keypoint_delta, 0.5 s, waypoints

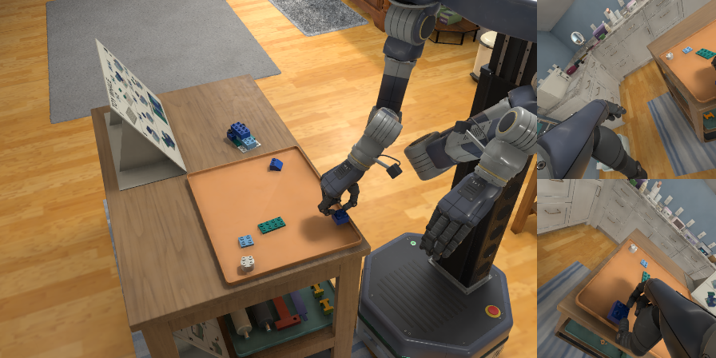R 132 887 888, 0 100 0, -93 0 -37, 10, tips 18 29 107, 18 64 108, 6 44 67, -10 40 59, -21 40 54. L 317 740 672, 0 100 0, 85 0 53, 96, tips 15 12 123, 21 -106 124, 4 -106 125, -13 -107 122, -28 -104 102. Camera 920, -3 65 76, 100 5 0

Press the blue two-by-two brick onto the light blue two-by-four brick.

R500483500490500495509499503t500507497i501494497m500501497r499502497l500501498 L500500500t500500500
